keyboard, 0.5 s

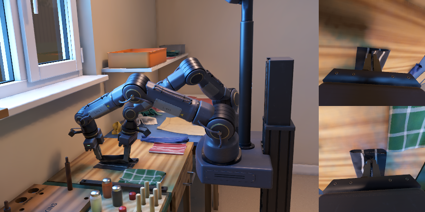R -169 546 1336, -15 98 9, -28 5 -96, 4. L -300 548 1367, 15 94 29, 17 -32 93, 5. Base. Camera 1353, -1 23 97, 100 4 0

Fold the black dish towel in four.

R> a2 f12 s9 k1 l2 L> a2 f11 s9 k2 j1 x5
